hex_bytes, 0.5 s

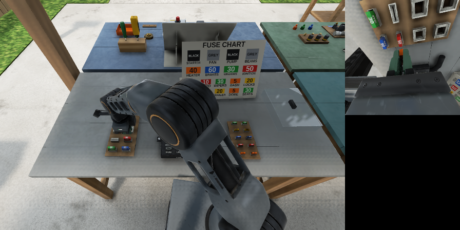R -194 605 363, -1 100 1, 0 -1 100, 8. Base. Head 8 54. Camera 703, 0 81 59, 100 0 0

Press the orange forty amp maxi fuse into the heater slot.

20D8687FC800800800FFF800800800800800
